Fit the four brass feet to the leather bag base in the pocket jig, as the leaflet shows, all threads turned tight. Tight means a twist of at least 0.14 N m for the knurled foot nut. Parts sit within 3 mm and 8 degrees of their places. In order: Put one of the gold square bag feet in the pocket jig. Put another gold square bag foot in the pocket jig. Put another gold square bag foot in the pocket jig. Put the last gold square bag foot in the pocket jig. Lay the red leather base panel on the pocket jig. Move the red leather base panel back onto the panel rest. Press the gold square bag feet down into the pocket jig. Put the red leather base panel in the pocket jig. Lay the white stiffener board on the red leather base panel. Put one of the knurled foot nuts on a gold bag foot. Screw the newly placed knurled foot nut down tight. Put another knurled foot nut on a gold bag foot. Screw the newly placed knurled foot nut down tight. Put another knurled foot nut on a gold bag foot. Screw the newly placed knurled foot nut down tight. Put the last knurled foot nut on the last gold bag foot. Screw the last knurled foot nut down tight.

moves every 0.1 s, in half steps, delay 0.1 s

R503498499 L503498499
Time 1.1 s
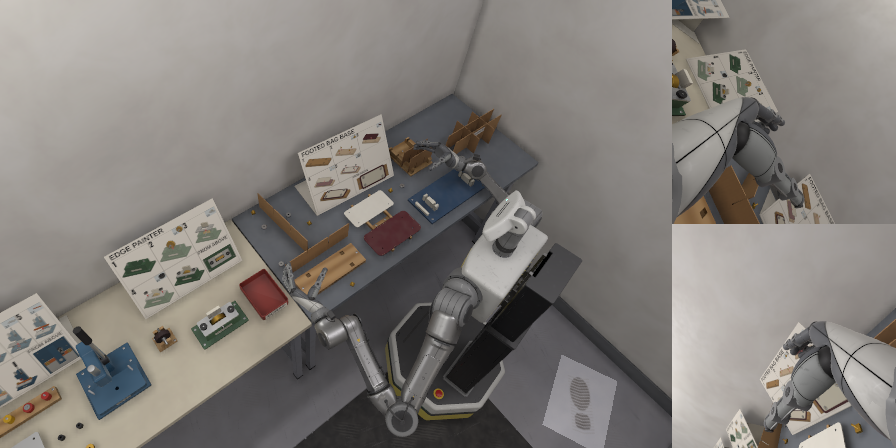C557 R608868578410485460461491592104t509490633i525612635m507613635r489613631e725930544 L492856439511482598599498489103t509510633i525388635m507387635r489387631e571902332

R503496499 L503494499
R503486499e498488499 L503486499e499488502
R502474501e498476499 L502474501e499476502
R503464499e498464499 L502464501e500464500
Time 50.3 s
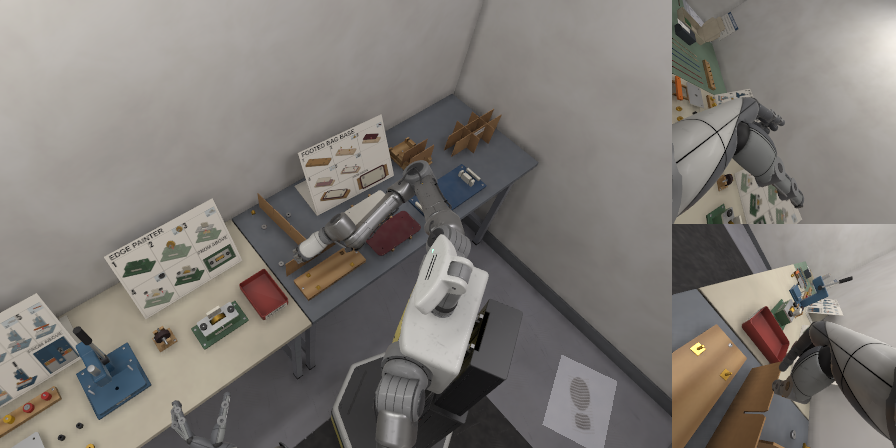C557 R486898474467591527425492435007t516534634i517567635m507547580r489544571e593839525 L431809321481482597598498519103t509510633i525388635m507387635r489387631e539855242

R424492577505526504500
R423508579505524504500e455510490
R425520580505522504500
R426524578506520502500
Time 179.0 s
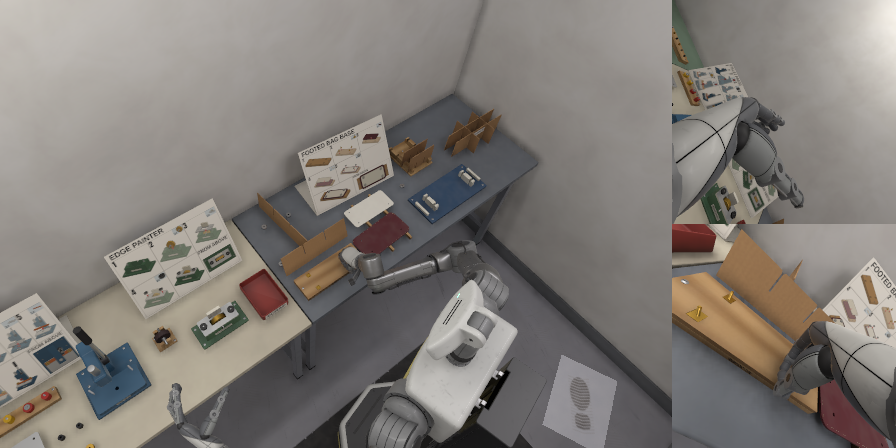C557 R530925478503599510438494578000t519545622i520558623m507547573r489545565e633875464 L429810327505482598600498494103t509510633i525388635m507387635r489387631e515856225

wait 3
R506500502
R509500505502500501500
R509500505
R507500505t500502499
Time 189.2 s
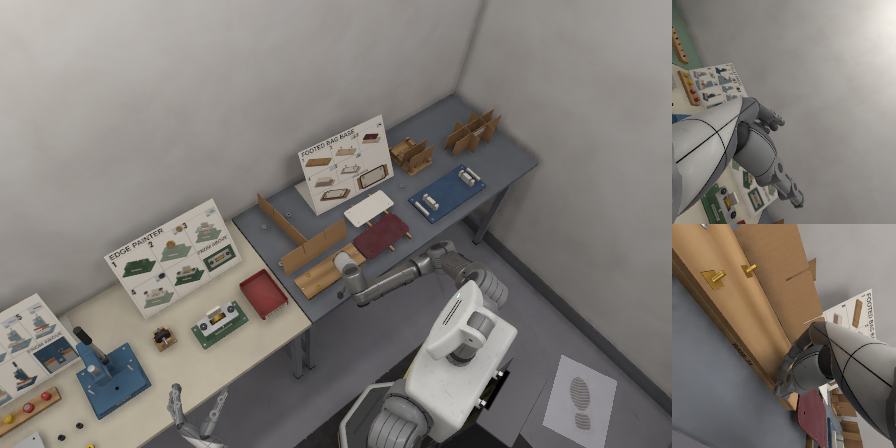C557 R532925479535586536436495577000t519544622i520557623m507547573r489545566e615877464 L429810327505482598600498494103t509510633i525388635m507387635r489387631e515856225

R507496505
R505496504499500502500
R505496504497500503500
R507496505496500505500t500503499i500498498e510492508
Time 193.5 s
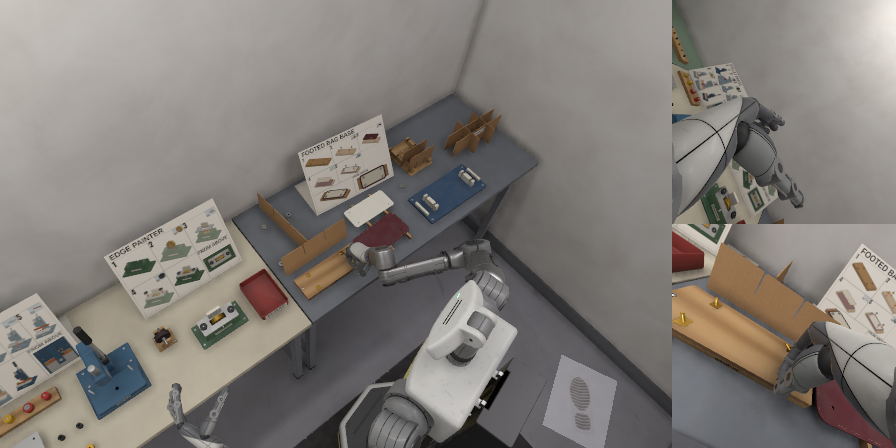C557 R535924481489599500439493579000t519546623i520556624m507548574r489545565e645872464 L429810328505483598600498494103t509510633i525388635m507387635r489387631e515856226

Rt500504498
R499498497501500498500i501495497m500500499
R494498494501500496500m500500499
R489496490504500495500t501505498i501495497r500500499
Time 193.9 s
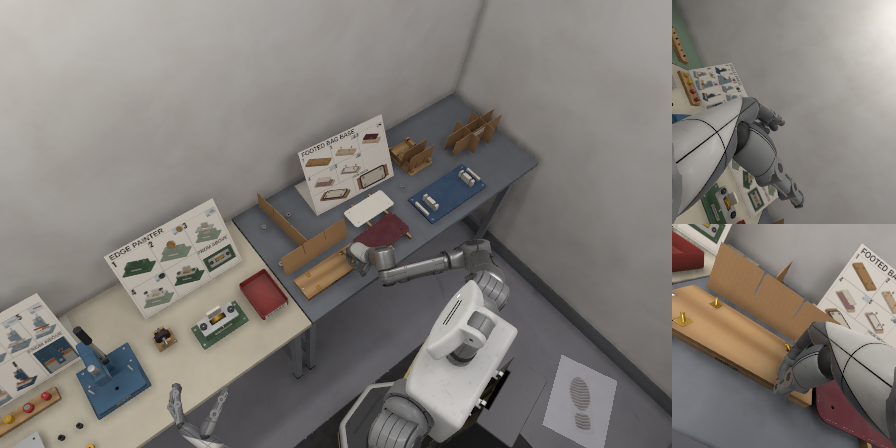C557 R535924481490599500439494579000t519546622i520556624m507547574r489545566e644872465 L430810328505482598600498494103t509510633i525388635m507387635r489387631e515856226

R485496488507500492500i501494497m500500498r500500498
R481492489510500489500r500501497
R477490492511500487500m500501497
R473494503512500485500t501504499i501496498m500500499
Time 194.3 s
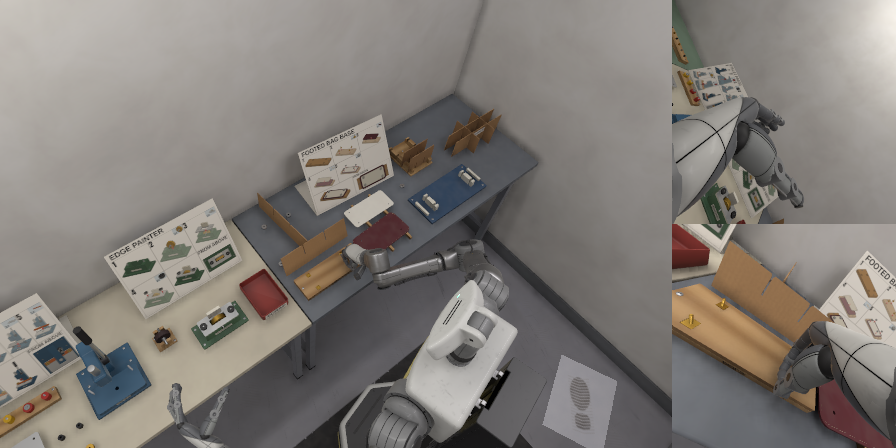C557 R531923479495600505438494579000t519546622i520557624m507547572r489545564e638874465 L430810327505483598600498495103t509510633i525388635m507387635r489387631e515856226

R470498519512500485500t501503499m500500501r500499501e440494513
R468498531514500486500e440488515
R468498537514500486500i501497498m500500502
R473502535511500487500r500500501
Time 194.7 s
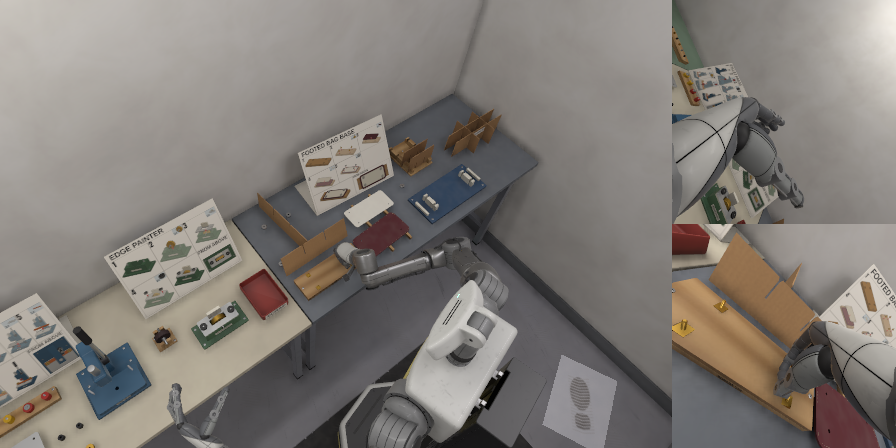C557 R525923483507599513438494578000t519545623i520557624m507548572r489545564e626873467 L429810327505482598600498495103t509510633i525388635m507387635r489387631e515856226

R479506529508500488500t500503498
R488508521507500492500
R493508514506500496500t500502499
R499506508
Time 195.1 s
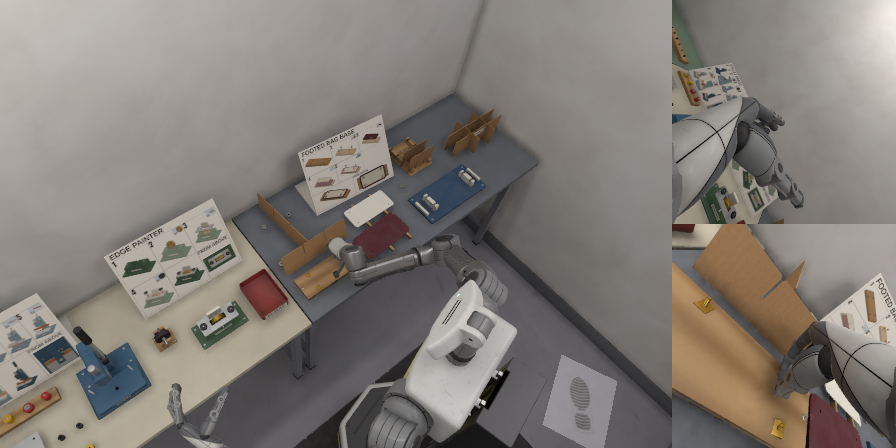C557 R521924489515597519437494578000t519545622i520558624m507548573r489545565e618872469 L429810327505482598600498495103t509510633i525388635m507387635r489387631e515856225

hold
Ri500497499
hold
hold
Ri500498498
Rt500502499
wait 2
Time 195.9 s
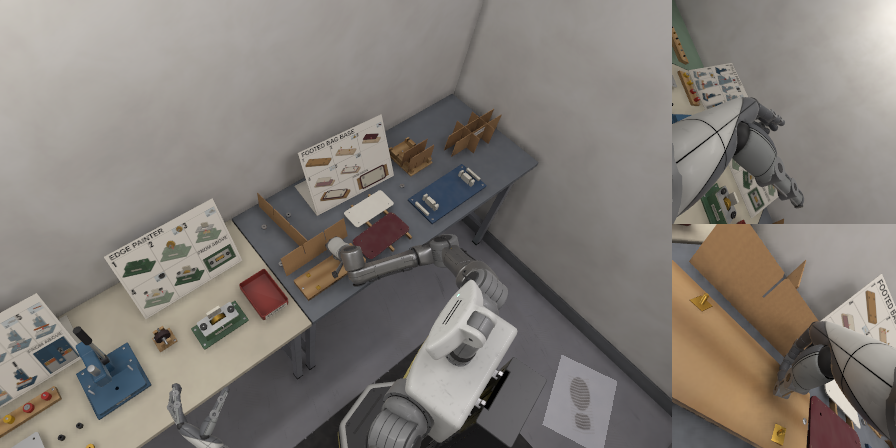C557 R520925491516596521437494578000t519545622i520558623m507548573r489545565e617872469 L429810327505482598600498494103t509510633i525388635m507387635r489387631e515855225

R504500501508500490500
R508502503514500484500
R508500503511500487500
R508500503
R507498505497500503500
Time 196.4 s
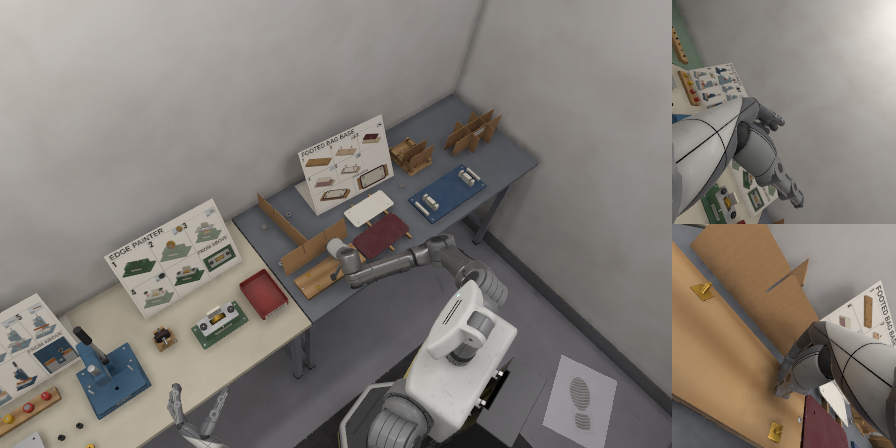C557 R521925492523594527437494577000t519545622i520558623m507548573r489545565e614872468 L429810327505482598600498494103t509510633i525388635m507387635r489387631e515856225

R509496505495500509500t500501499
R509496505492500512500
R509498505486500516500
R508498507483500519500
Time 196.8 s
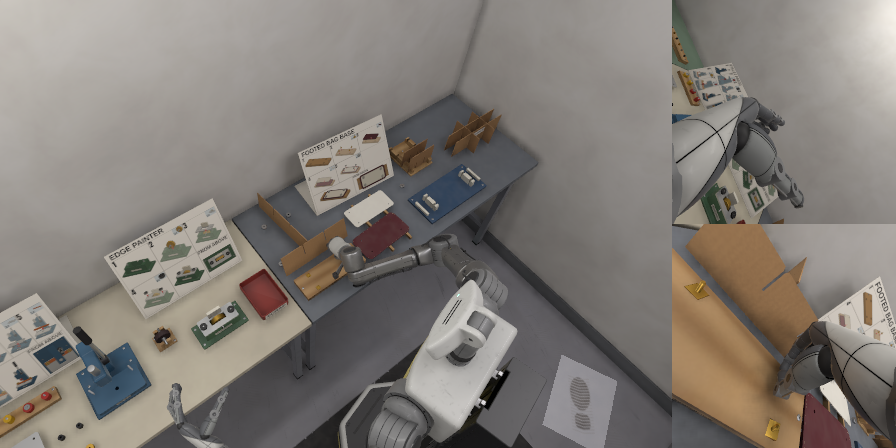C557 R522925492520595524437494577000t519544622i520558623m507548573r489545565e617872469 L430810327505482598600498494103t509510633i525388635m507387635r489387631e515855225

R509498505485500520500e538494507
R507496505489500513500
R504498501
R500498500499500502500
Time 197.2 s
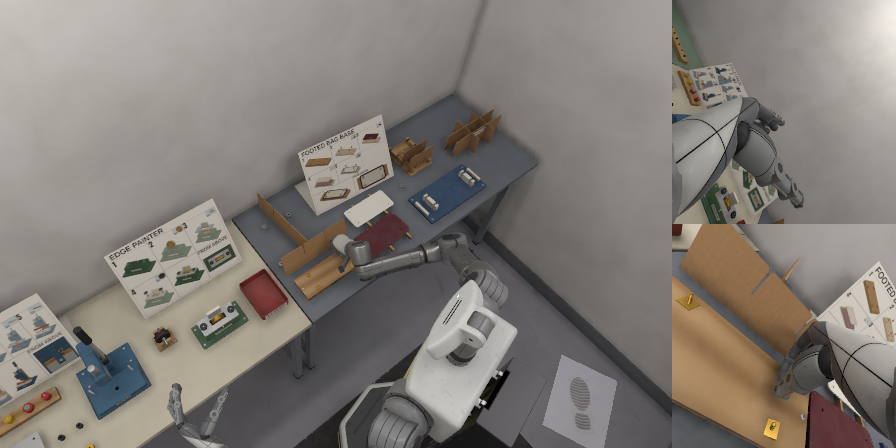C557 R523925493508599514438494578000t519544622i520558623m507548573r489545565e624871470 L430810327505482598600498494103t509510633i525388635m507387635r489387631e515856225

hold
hold
R506498502496500505500
R508496503493500508500
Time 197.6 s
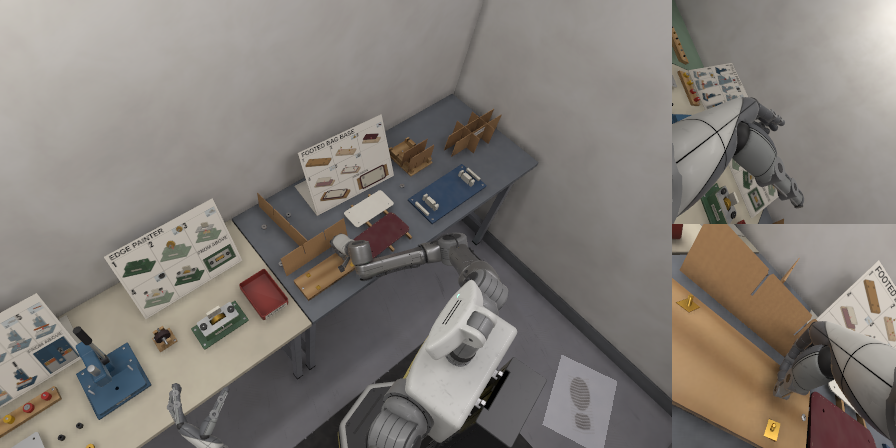C557 R523925493507599514438494578000t519544622i520558623m507548573r489545565e624871470 L429810327505482598600498494103t509510633i525388635m507387635r489387631e515856225

R509496505492500510500
R509496505493500508500t501503499i501497499
R507496505t500503500i500498500
R505498504
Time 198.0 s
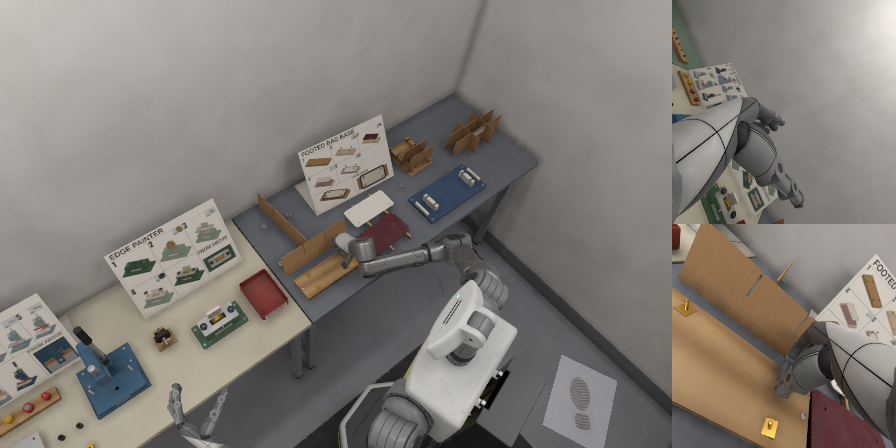C557 R524924493502600509438494578000t519545621i520556622m507548573r489545565e628870470 L430810327505482598600498494103t509510633i525388635m507387635r489387631e515856225

R506498502i500497499
R506498502t501503499
Rt501504499i501495498
Rt501505499m500500499r500500499
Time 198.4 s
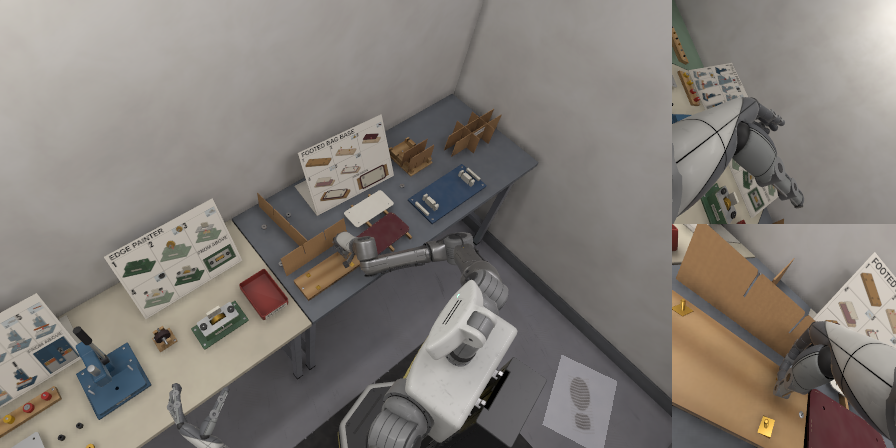C557 R524924494501600508438494578000t519545622i520557624m507548573r489545565e629870470 L429810327505482598600498494103t509510633i525388635m507387635r489387631e515856225

Rt501506498i501493497m500500498r500501498
Rt501504499i501496499r500500499
Rt501503498m499500500
Ri500497498m500500501r500499501
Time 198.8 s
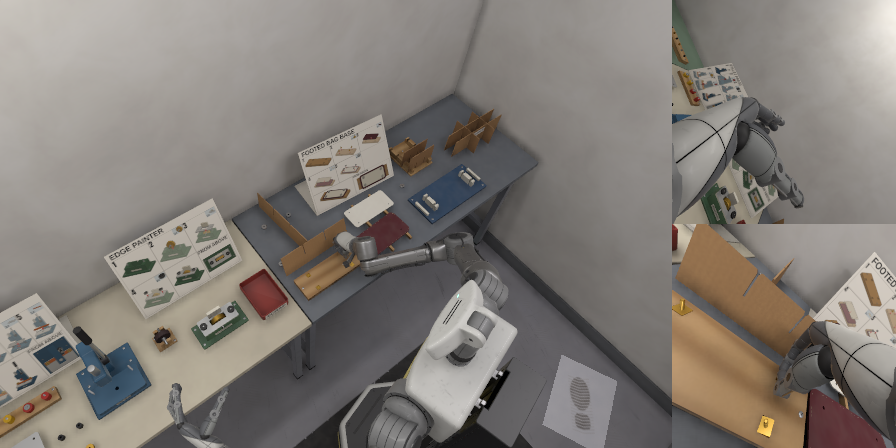C557 R525924494501600508438494578000t519545623i520557625m507548571r489545563e629870470 L429810327505482598600498494103t509510633i525388635m507387635r489387631e515856225

Rt501502499i500497498m500500502r500499502
Ri500497498m500500502r500500502
R499498497r500500501
R494496492
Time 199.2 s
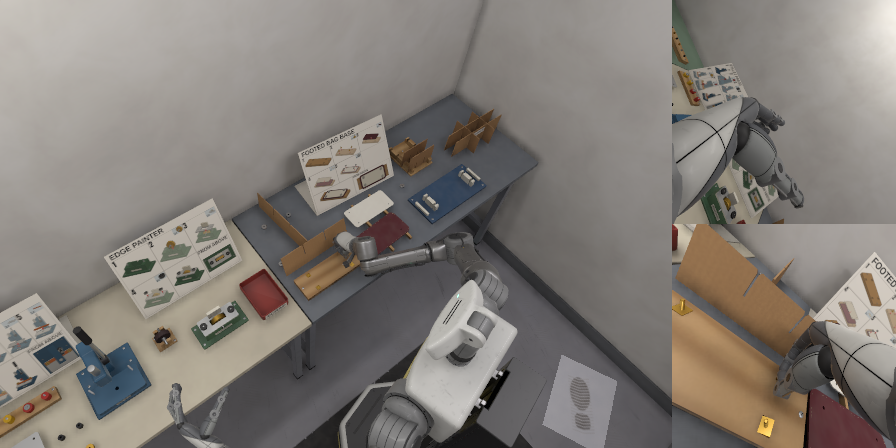C557 R525924494501600508438494578000t519545622i520557624m507547573r489544565e629870470 L430810327505482598600498494103t509510633i525388635m507387635r489387631e515856225

R489496483
R488494475i501497498
R501494466
R518496460
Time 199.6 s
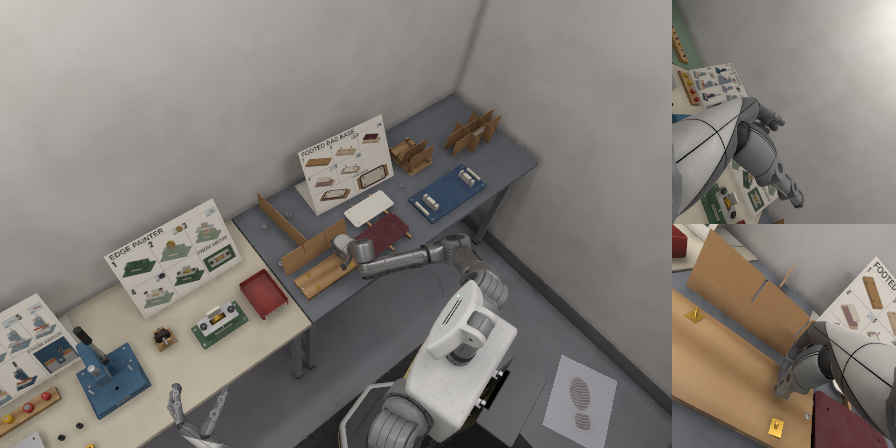C557 R522923490501600508438494578000t519545622i520557624m507547574r489544565e627871469 L429810328505483598600498494103t509510633i525388635m507387635r489387631e515856225

R531500460i500498499
R535502461e526506492
R533502467e525502494
R529502476e523502495
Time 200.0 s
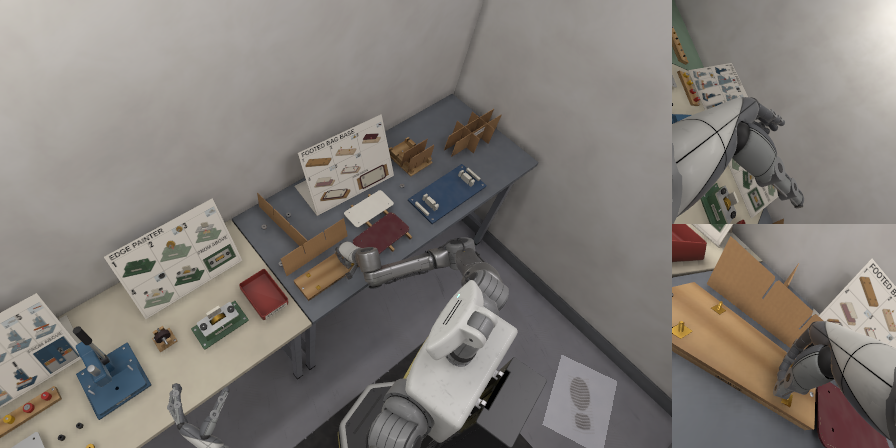C557 R527923482500600508438494578000t519545622i520558624m507548574r489544565e631873467 L430810327505482598600498494103t509510633i525388635m507387635r489387631e515856225

R524502487t500502499
R520502498
R514500503
hold
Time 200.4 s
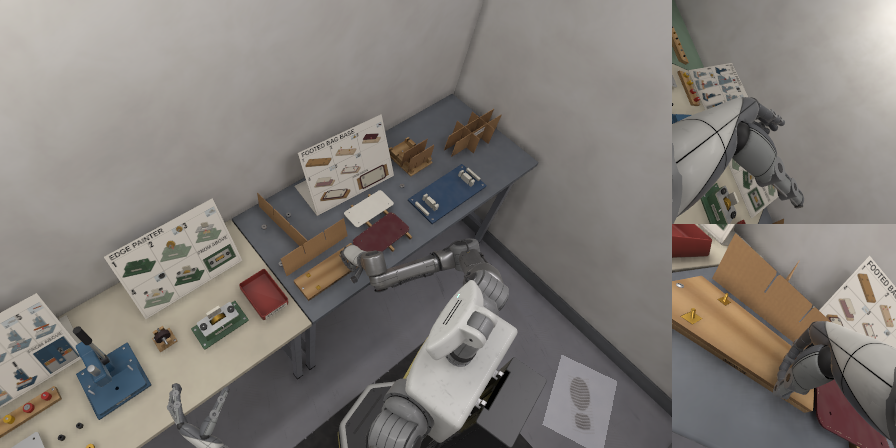C557 R532924479501600508438494578000t519545622i520558624m507548574r489544565e636874466 L429810327505482598600498494103t509510633i525388635m507387635r489387631e515856225

hold
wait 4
R505500504
R508500507503500499500
R511498506503500497500
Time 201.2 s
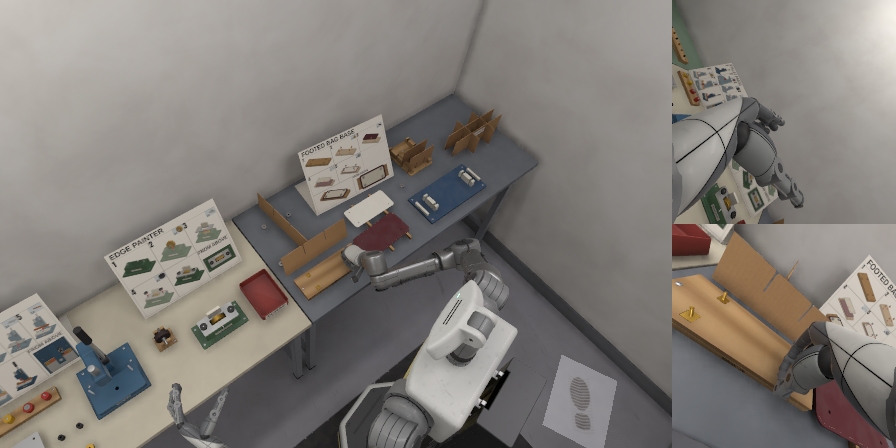C557 R532924479501600508438494578000t519545622i520558624m507548574r489544565e636873466 L429810327505482598600498494103t509510633i525388635m507387635r489387631e515856225

R509498505504500495500
R507498505
R505500504503500497500t501503498i501497498m500500499r500500499
R506500502t501504499i501496498m500500498r500501498
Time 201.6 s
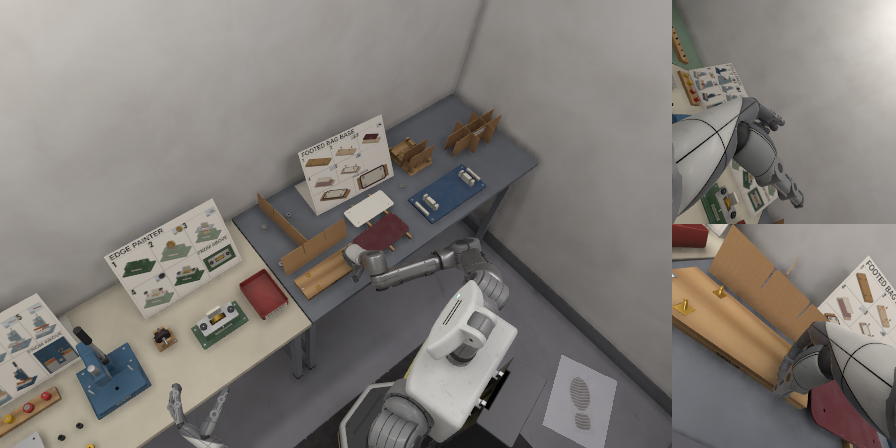C557 R534924481503599510438494578000t519545622i520557623m507548574r489544565e637873466 L430810327505482598600498494103t509510633i525388635m507387635r489387631e515856225

R506498502m500500497r500501498
Rt501505499i500495498r500501498
Rm500500498
Rr500500499
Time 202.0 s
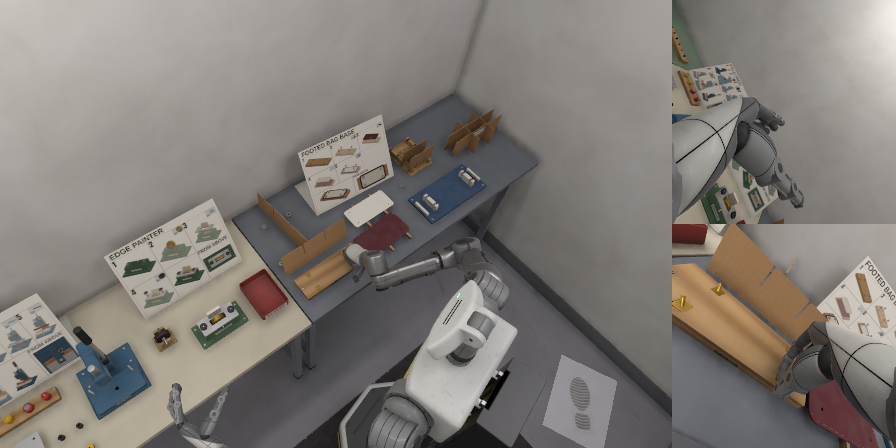C557 R535924481504599511438494578000t519545622i521557624m507548571r489545563e637873466 L430810327505482598600498494103t509510633i525388635m507387635r489387631e515856225

Rt500503499i500496498m500501500
Ri500497499m500500502r500499501
R501494498r500499502
R497486497499500502500t501502499i501497498m500499502
R495474496497500503500m500500502
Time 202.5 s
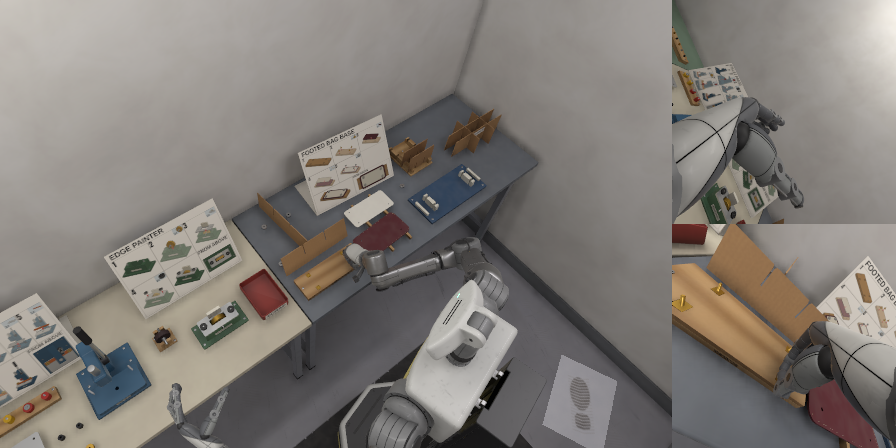C557 R535923481504599511438494578000t519545622i519558624m507548571r489545563e637873466 L429810327505482598600498494103t509510633i525388635m507387635r489387631e515856225

R495464496496500505500r500500501
R507462511494500506500
R525466530493500508500e537466521
R542478549493500508500i500498499
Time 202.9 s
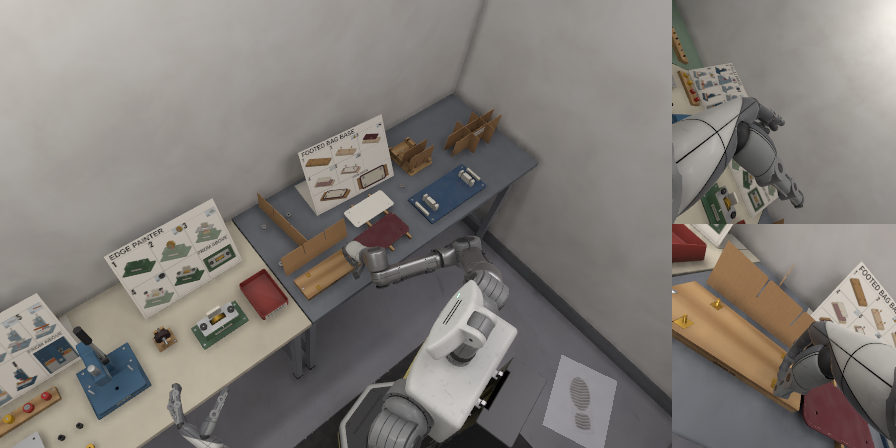C557 R534917481501600509438494578000t519545622i520557624m507547573r489545565e638871468 L429810327505482598600498494103t509510633i525388635m507387635r489387631e515856225

R555490562493498508500
R561500572492496510500
R566508578492496510500t500502499
R562510577493496508500e562444509
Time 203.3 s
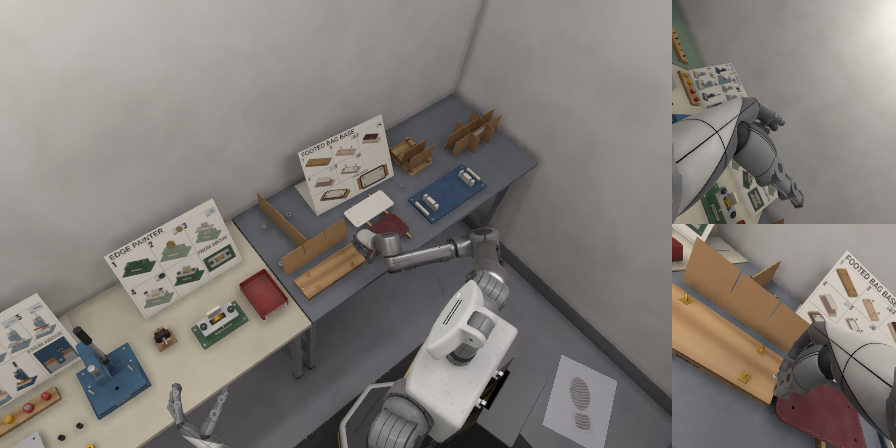C557 R544915493495600504437494578000t519545622i520558624m507547573r489545565e652861471 L430810328505482598600498494103t509510633i525388635m507387635r489387631e515856225

R557508573494496506500
R545506558494496506500
R535504540
R520500522499498504500
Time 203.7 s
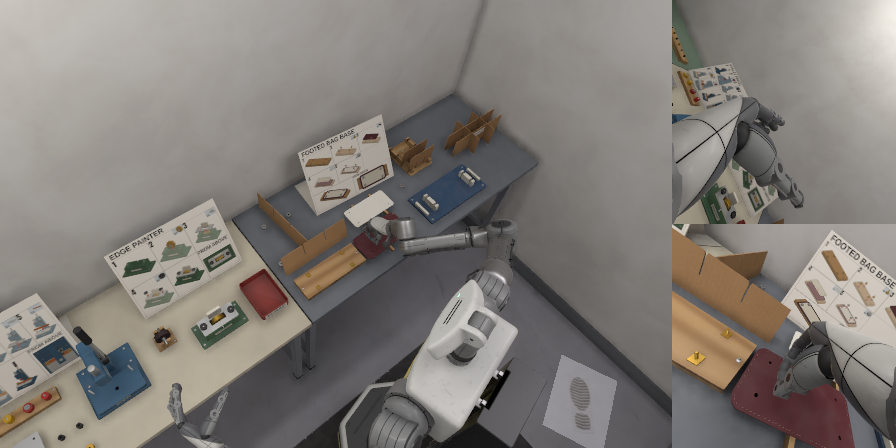C557 R556917507490599498435495576000t519545622i520558624m507547573r489545565e663850472 L430809328505483598600498494103t509510633i525388635m507387635r489387631e515855225

R510500508499500502500
hold
hold
hold
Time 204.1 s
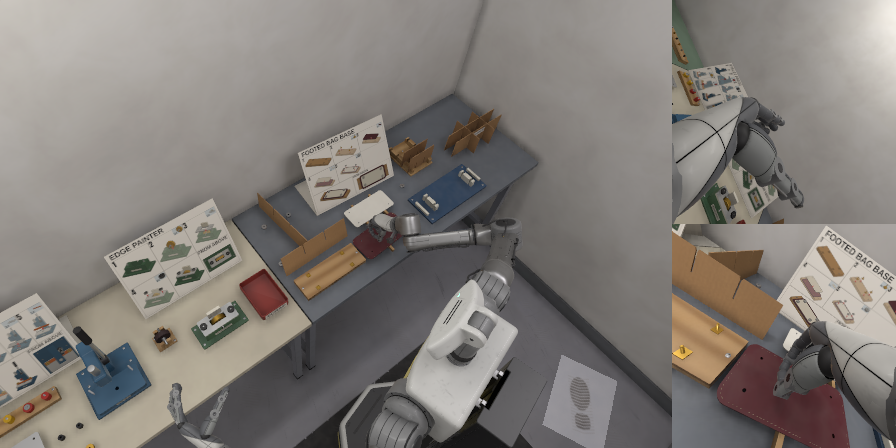C557 R558917510488599497435495576000t519545622i520558624m507547573r489545565e665848472 L430810328505483598600498494103t509510633i525388635m507387635r489387631e515856225

Rt499498501i499507502m500500503r500500501
Rt495475512i498532506m499507522r500497509
Rt490447511i498563500m498536544r498513539
Rt489430498i504571490m497574539r497556554
Rt492443484i507551483m501586514r496596532
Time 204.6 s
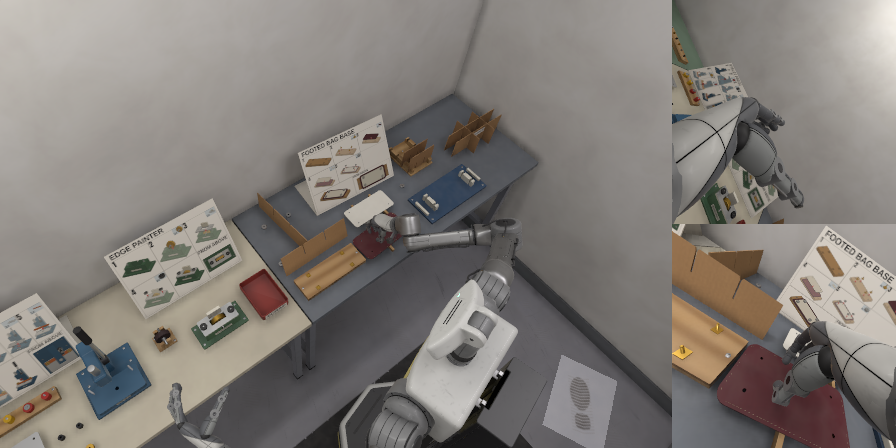C557 R558917510488599497435495576016t516532631i518578629m506550588r489542571e665849472 L430809328505483598600498494103t509510633i525388635m507387635r489387631e515856226

Rt496465482r501579506
Ri503509493r503540490
Rt500494494i501503497m501507497r503513493
Rr501508495
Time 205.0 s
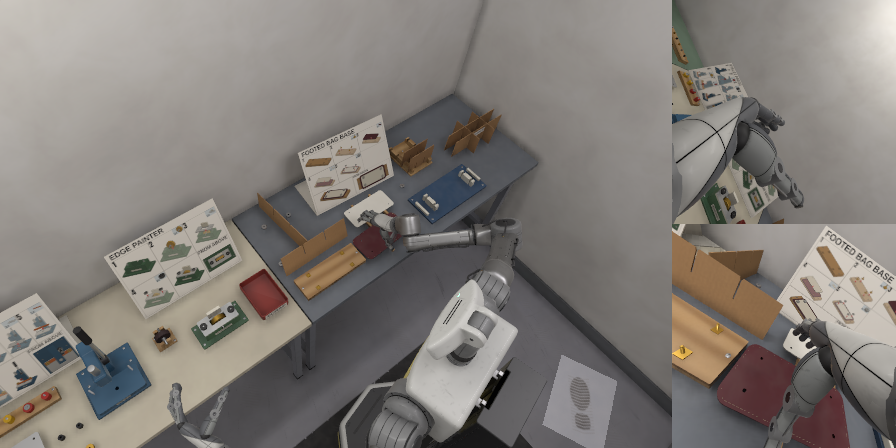C557 R558917510488599497435495576104t506465619i524641614m506639614r487633615e665849472 L430810328505483598600498494103t509510633i525388635m507387635r489387631e515856226

hold
hold
R500510500t500501500i500494505m500497503r500496504
R501522498t501505503i500490509m500493507r500492508
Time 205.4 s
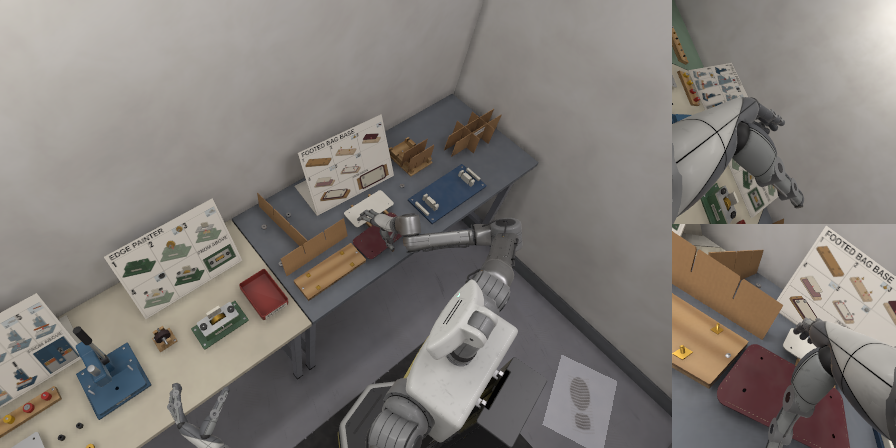C557 R558917510489599497435495576104t506461615i525643612m507642613r488643609e665849472 L430810328505483598600498494103t509510633i525388635m507387635r489387631e515856226

R501526498t501508507i500488510m500490509r500489510
R503520499t501510509i500488509m500489509r500489509
R502510501t501510508i500494505m500495505r500495504
Rt500505504i500496503m500495504r500496503
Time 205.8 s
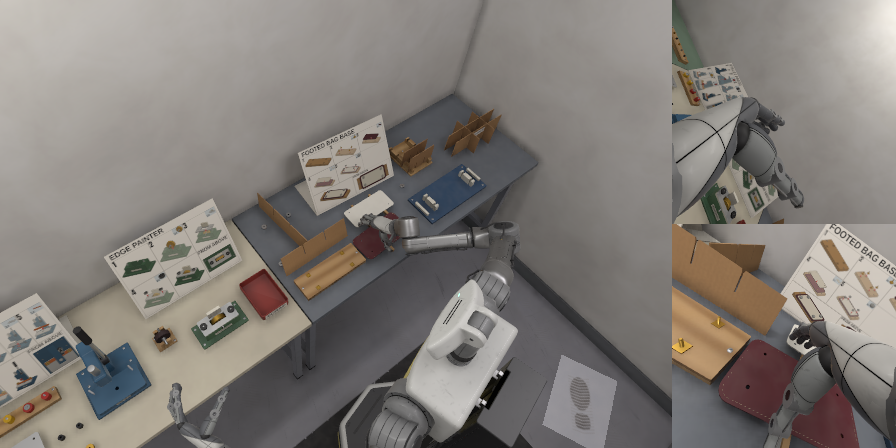C557 R558922510489599497435495576104t506469622i525630623m507632622r489631619e664852470 L430810328505483598600498494103t509510633i525388635m507387635r489387631e515856226

hold
Rt500501500m500497502
hold
hold
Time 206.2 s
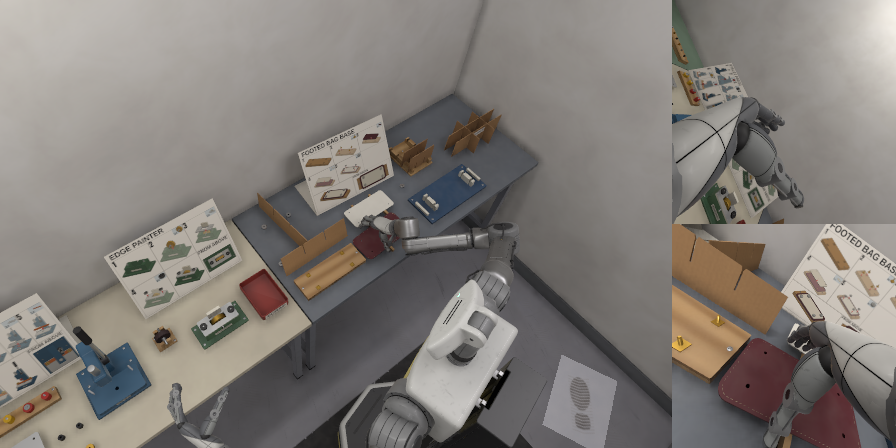C557 R558922510489599497435495576104t507474626i525627626m507628626r489628622e664852470 L430810328505483598600498494103t509510633i525388635m507387635r489387631e515856225

Rt499501501i500497502m500498501
Rt500499500i501500500m500499500
Rt500500499i500501500m500501500
Rt500500499m500501500
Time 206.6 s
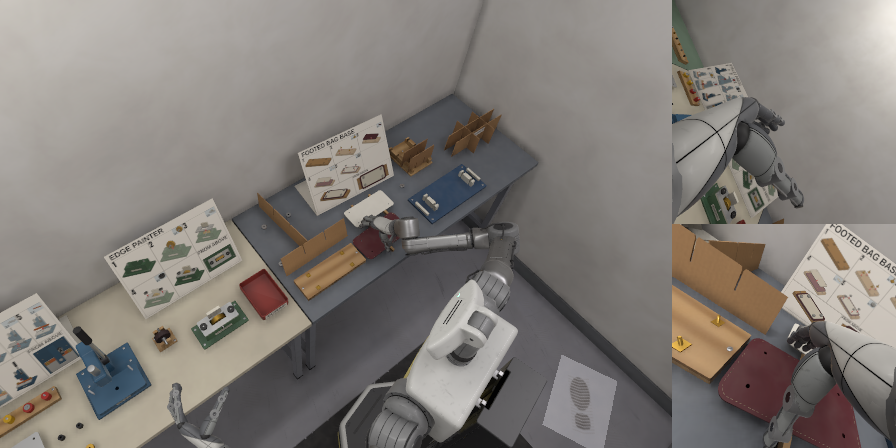C557 R558922510489599497435495576104t507475627i525625627m507626627r489627622e664852470 L430810328505483598600498494103t509510633i525388635m507387635r489387631e515856226

hold
hold
R501504498499500497500
R501514498496498494500
R500518500495498496500
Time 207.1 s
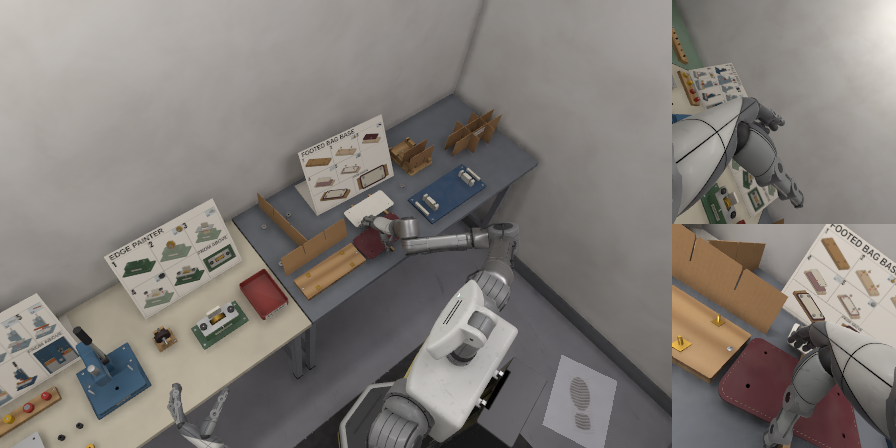C557 R558922510489599497435495576104t507476626i525627626m507627627r489627622e664852470 L430809328505483598600498494103t509510633i525388635m507387635r489387631e515856226

R500518500496500499500
R503516499
R503512499
R502506501
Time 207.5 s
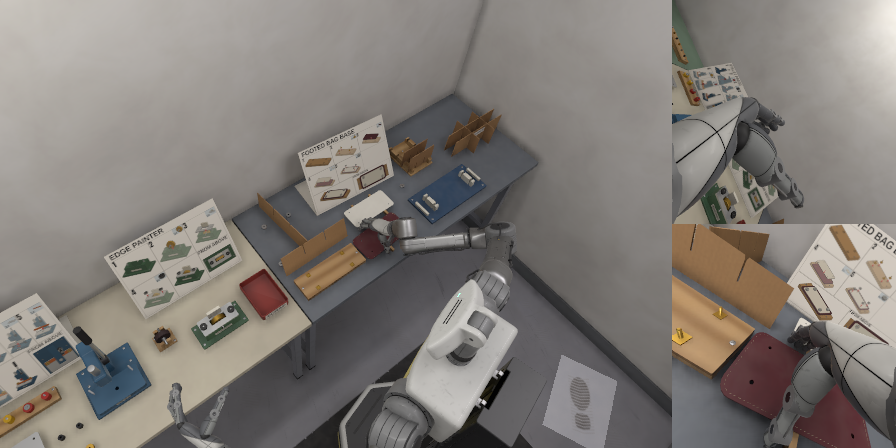C557 R558927510491599494434499575104t507476626i525627626m507627627r489627622e662853471 L430810328505483598600498494103t509510633i525388635m507387635r489387631e515856226

hold
hold
Rt500501500i500498501m500499500
Rt501504501i500494503m500495503r500496503
Rt501505502i500494504m500495504
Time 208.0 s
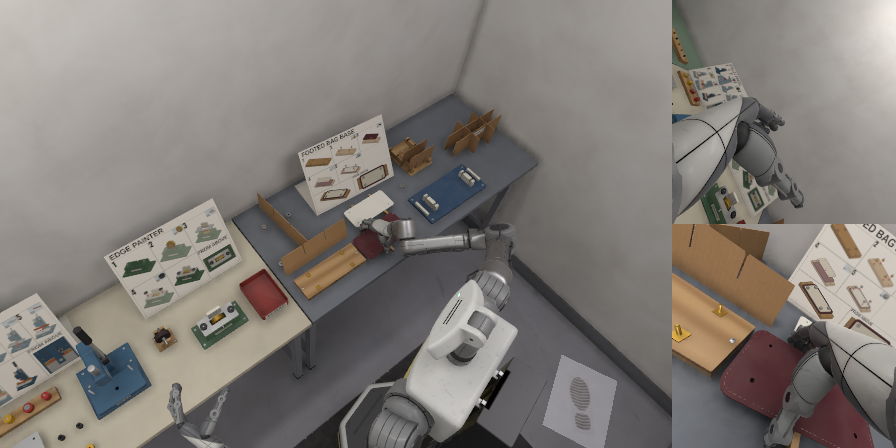C557 R558928510491599494434499575104t507477626i525627626m507627627r489627622e662854471 L430810328505483598600498494103t509510633i525388635m507387635r489387631e515856226

Rt501505502i500495503m500495503r500495503
Rt500504502i500496503m500495503r500495503
Rt500503502i500495503m500495503r500496503
Ri500495503m500495503r500496503
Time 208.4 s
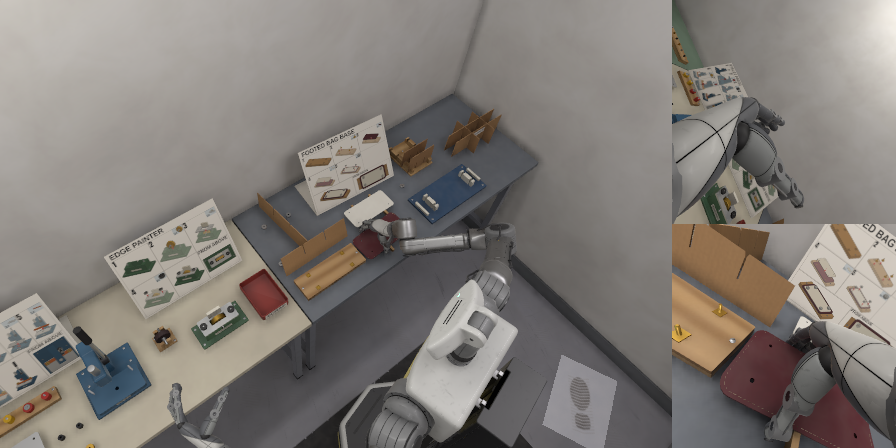C557 R558928510491599494434499575104t508482628i525620631m507620631r489622626e662854471 L430810328505483598600498494103t509510633i525388635m507387635r489387631e515856226

Rt500497499i500499501m500495503r500496503
Rt499494497i500499500m500495502r500495503
Rm500495502r500494502
Rm500494501r500494501
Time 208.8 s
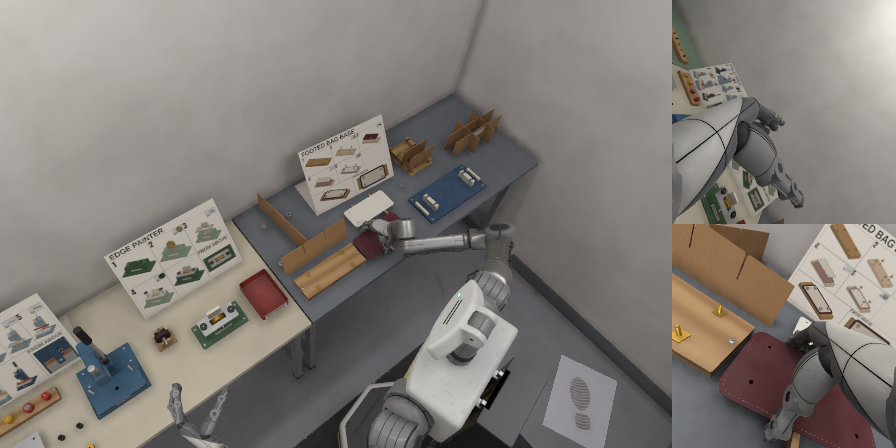C557 R558928510491599494434499576104t508481628i525619632m506616634r489617629e662854471 L430810328505483598600498494103t509510633i525388635m507387635r489387631e515856226

Rr500499500
Rm500495500r500502500
hold
Rm500494501
Rm500493501
hold
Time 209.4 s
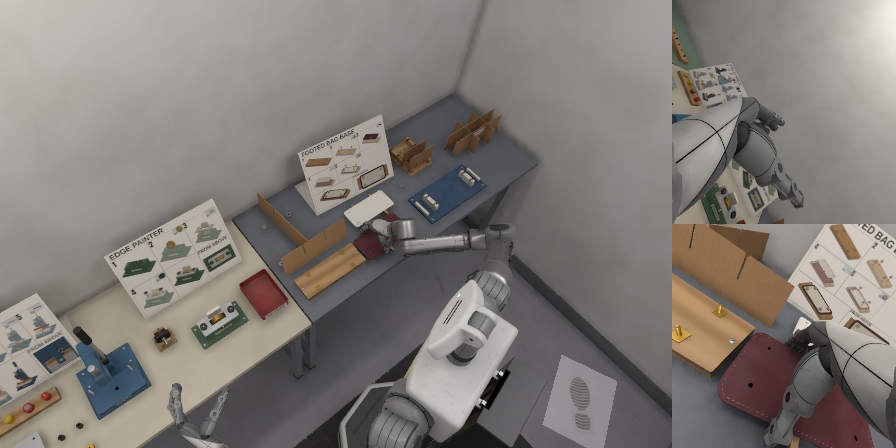C557 R558928510491599494434498575104t507477626i525617632m507611635r489615631e662854470 L430810328505483598600498494103t509510633i525388635m507387635r489387631e515856226

Rt500502501i500499501m500499501r500499500
Rt500507502i500496501m500498500r500498500
Rt500511504i500493502m500496501
Rt499511504m500495501
Rt499511503i500493503m499490501
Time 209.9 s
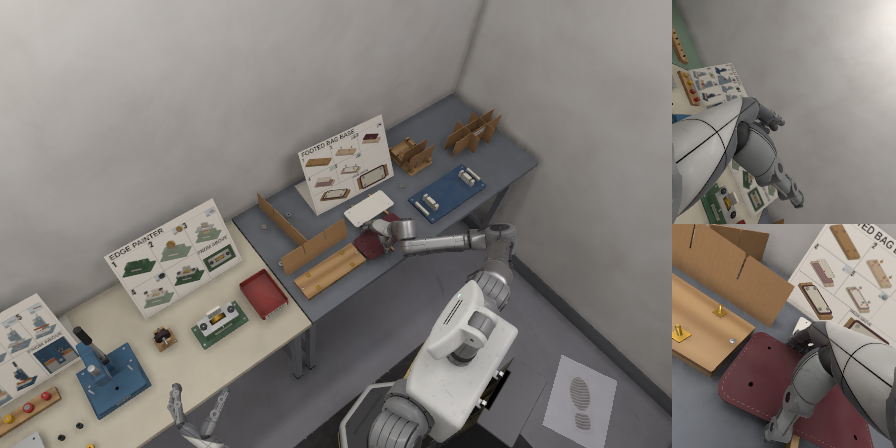C557 R558928510491599494434498575104t508481628i525614633m507610635r489614630e662854470 L430809327505482598600498494103t509510633i525388635m507387635r489387631e515856226

Rt499509502
Rt498508502i500491503m500492501
Rt498508501
Rr500497501
